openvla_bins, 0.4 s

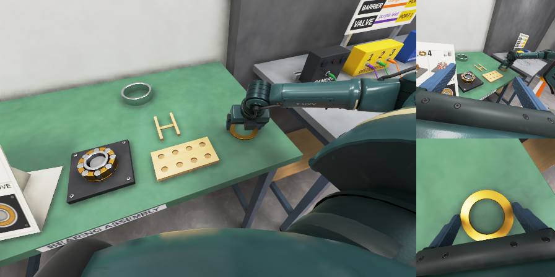R 126 -43 692, -1 31 95, 100 -1 1, 99. L -405 144 123, 41 -62 66, 91 28 -30, 110. Base. Head -31 48. Camera 497, 0 -67 -74

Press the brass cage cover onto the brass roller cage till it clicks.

128 100 98 128 128 128 209 128 128 128 128 128 128 255 128 128 128 128 128
